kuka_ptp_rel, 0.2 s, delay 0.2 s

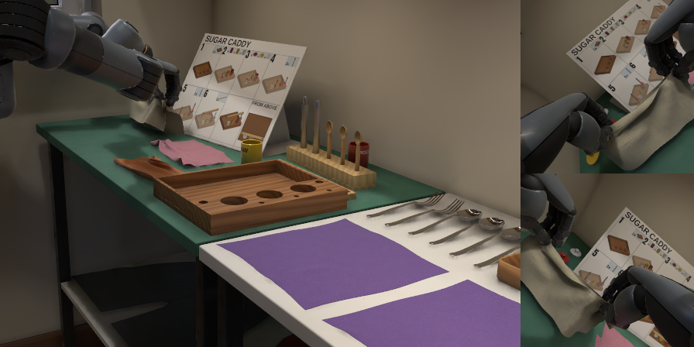R joints 66 13 -62 73 19 -81 78, 689 72 907, 14 -2 -99, 98 -16 15, 0, tips 19 44 121, 25 59 123, 6 51 126, -13 49 121. L joints 64 59 -64 78 81 -40 6, 749 238 912, 12 -6 -99, -88 46 -13, 0, tips 19 -50 118, 25 -61 126, 6 -54 124, -13 -51 121. Torso joints 601. Base. Camera -591 -1311 1264, 74 61 -29, 64 -77 2

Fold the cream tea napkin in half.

L: PTP_REL {A1 0.10, A2 -0.22, A3 -0.01, A4 -0.31, A5 0.06, A6 -0.05, A7 -0.13}
